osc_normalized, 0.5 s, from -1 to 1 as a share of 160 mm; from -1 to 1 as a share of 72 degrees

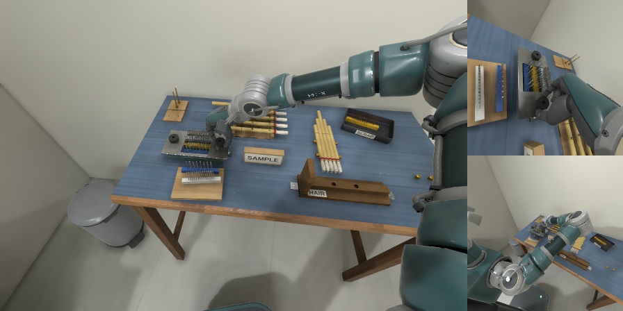R 572 -33 57, 1 1 -100, 71 70 1, 19, tips 15 23 125, 15 70 125, 6 43 74, -10 40 66, -22 39 59. Base. Head -8 50. Camera 130 -14 517, 63 -9 -77, -14 -99 0

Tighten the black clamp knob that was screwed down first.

[0.000, 0.000, 0.000, 0.000, 0.000, 0.000, 0.99, 0.031, 0.251, -0.118, 0.046, -0.242, -0.118, 0.001, -0.002, -0.016, 0.000, 0.001, -0.018, 0.005, -0.001, -0.018, 0.000, 0.000, 0.000, 0.000, 0.000]
